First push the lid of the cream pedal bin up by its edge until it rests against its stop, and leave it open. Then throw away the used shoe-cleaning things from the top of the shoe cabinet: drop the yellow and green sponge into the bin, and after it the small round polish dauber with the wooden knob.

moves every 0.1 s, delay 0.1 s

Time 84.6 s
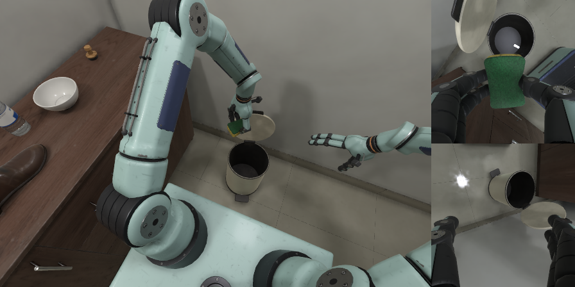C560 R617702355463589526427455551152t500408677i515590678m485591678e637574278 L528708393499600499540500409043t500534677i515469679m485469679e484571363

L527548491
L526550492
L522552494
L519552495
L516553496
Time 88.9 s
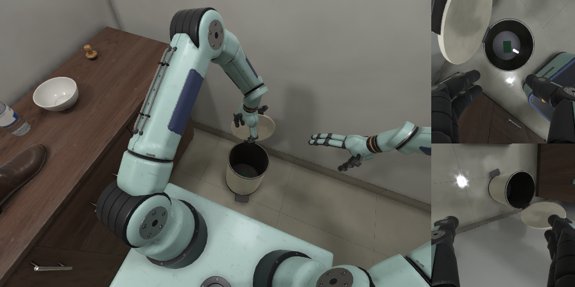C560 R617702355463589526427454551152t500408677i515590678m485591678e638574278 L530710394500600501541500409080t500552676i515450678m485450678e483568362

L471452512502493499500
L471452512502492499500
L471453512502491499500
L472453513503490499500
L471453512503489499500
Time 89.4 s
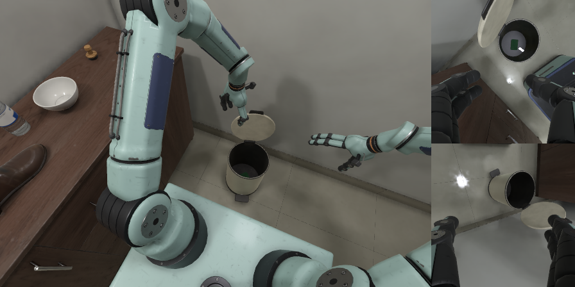C560 R617702355463589526427454551152t500408677i515590678m485591678e637574278 L515684400502600505554503416080t500552676i515450678m485450678e466550353

L470453512504488499500
L469454512504488499500
L469455513504488499500
L466457513504487498500
L463459514504487498500
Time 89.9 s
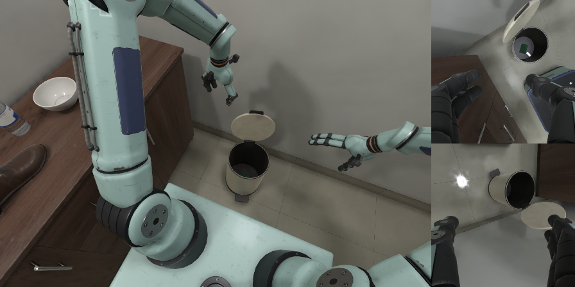C560 R617702355463589526427454551152t500408677i515590678m485591678e637574278 L499660407503599513571507430080t500552676i515450678m485450678e452537339

L460462514504486498500
L458465515504486498500
L456468515505486498500
L453472515505486499500
L452476515505486499500
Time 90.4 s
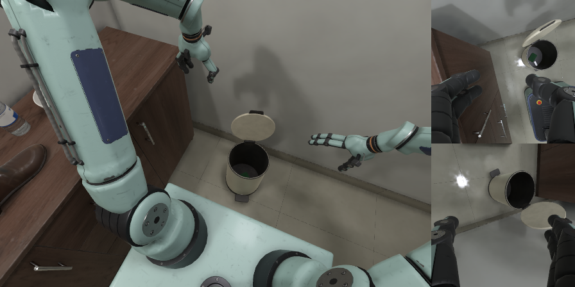C560 R617702355463589526427454551152t500408677i515590678m485591678e637574278 L477641415503597523587508451080t500552676i515450678m485450678e440531328

L450480516505486498500
L448483516505486498500
L447487515505485498500
L447490515505486498500
L446494515505486498500
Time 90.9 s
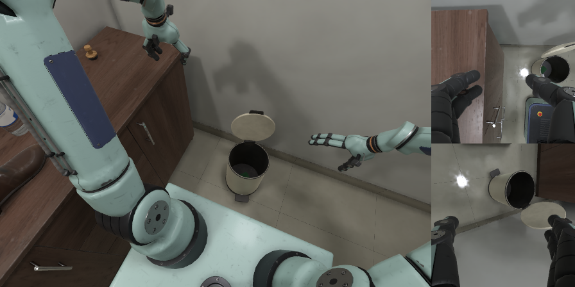C560 R617702355463589526427454551152t500408677i515590678m485591678e637574278 L450632423500595531597508476080t500552676i515450678m485450678e432529322

L445496515505486498500
L445498515505487499500
L445498515504487499500
L446498515504488498500
L445498516504488498500e488507508
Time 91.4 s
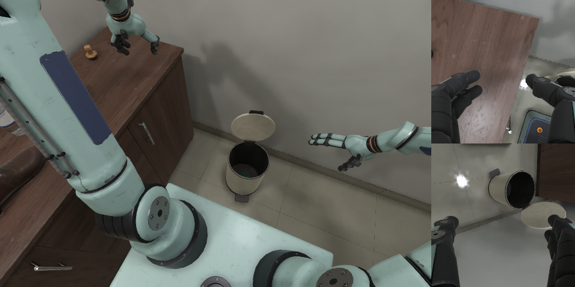C560 R617702355463589526427454551152t500408677i515590678m485591678e637574278 L421630432495592538600505500080t500552676i515450678m485450678e427531324

L445498515505489499500
L445498515504489499500
L446498515504490499500
L446498515504491499500
L445498515504492499500
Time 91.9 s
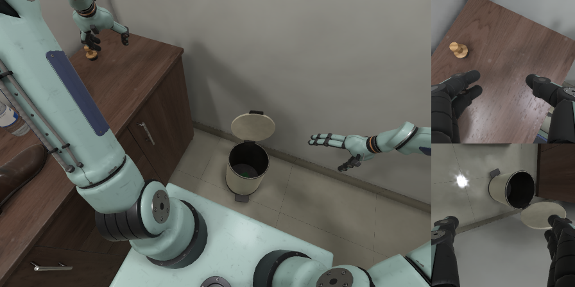C560 R617702355463589526427455551152t500408677i515590678m485591678e637574278 L392629440490590543598502520080t500552676i515450678m485450678e421538330

L446498515503493500500
L447498515502495500500
L450498514
L459498511
L471499508
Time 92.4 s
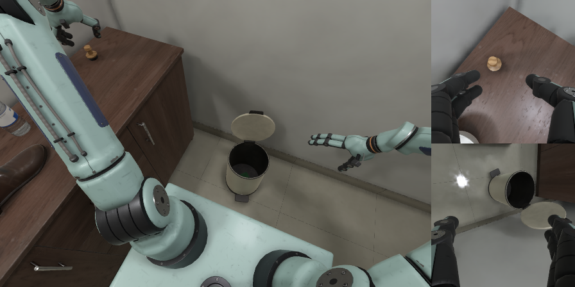C560 R617702355463589526427455551152t500408677i515590678m485591678e638574278 L364628447487589544596500528080t500552676i515450678m485450678e413549340

L486499505
hold
L500500500
L500500499
L500502500t500498500i500502500m500502500
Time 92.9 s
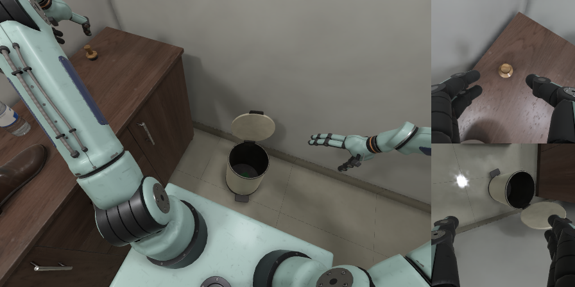C560 R617702355463589526427455551152t500408677i515590678m485591678e637574278 L359628449487588545596500528080t500552676i515450678m485450678e411552342

L501510505499499500500t500495500i500505500m500505500
L502520510497499499500t500491500i500509500m500509500
L500533516496500499500t500489500i500511500m500511500
L497540518496500499500t500489500i500511500m500512500
L497538516t500495500i500504500m500504500
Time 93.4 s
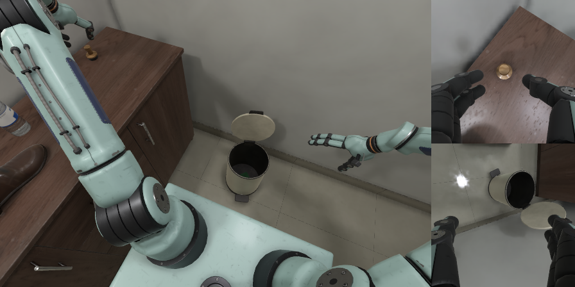C560 R617702355463589526427455551152t500408677i515590678m485591678e637574278 L359638454488591541596500529060t500542676i515459678m485459678e410563351

L497530513499500500500t500500501
L497522510t500498500i500502500m500502500
L497518508t500495499i500504499m500504499
L499511505t500486497i500510498m500510498
L500503501t500499500i500501500m500502500
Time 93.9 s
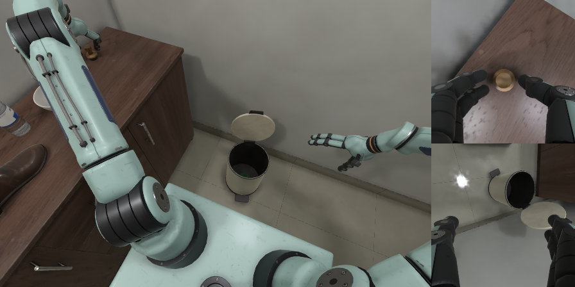C560 R617702355463589526427455551152t500408677i515590678m485591678e638574278 L357652460488591539596500529048t500536676i515465677m485465678e409573357

Li500499501m500499501
hold
Lt500499501i500501501m500501501
Lt500494500i500505500m500505500
Lt500490500i500508500m500509500
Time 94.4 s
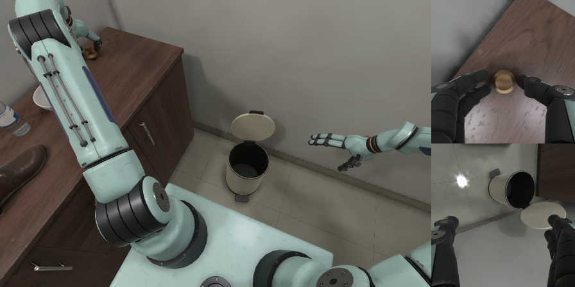C560 R617702355463589526427455551152t500408677i515590678m485591678e637574278 L357652460488591539596500529043t500533677i515468678m485468678e409572357

Lt500489500i500510500m500511500
Lt500489500i500511500m500511500
Lt500495500i500506500m500505500
Lt500496500i500505500m500505500
Lt500496499i500503499m500503499
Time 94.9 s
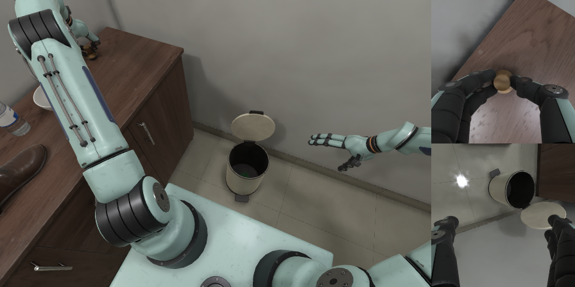C560 R617702355463589526427455551152t500408677i515590678m485591678e637574278 L357652460488591539596500529019t500521677i515479678m485479678e409572357

Lt500489496i500508497m500509497
Lt500488496i500509497m500509497
Lt500491497
Lt500494498i500504499m500508498
Lt500496499i500500501m500506499
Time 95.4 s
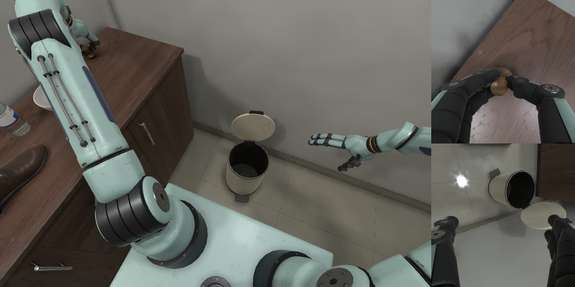C560 R617702355463589526427455551152t500408677i515590678m485591678e637574278 L357652460488591539596500529007t500514675i515487676m485483677e409572357

Lt500497499i500498501m500505499
Lt500499500i500498501m500504499
L500498500m500505498
L500488500t500493498i500504499m500509497
L501475500t500487495i500508497m500513495
L506461498t500493497i500504499m500509497
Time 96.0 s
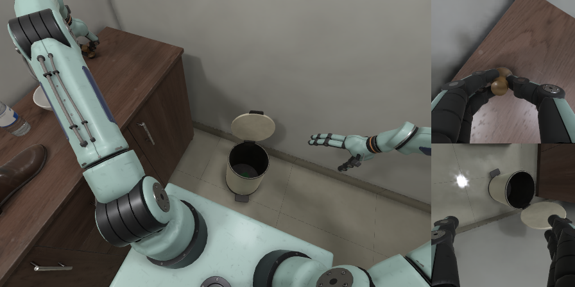C560 R617702355463589526427455551152t500408677i515590678m485591678e638574278 L357649460488591539596500529008t500514676i515486677m485483678e409571356

L512454495t500492496i500503498m500511496
L525463491t500491495i500503498m500512495
L538477486499501500500t500489495i500505498m500514495e516462479
L547490483498502500500
L551497482498504500500t500488495
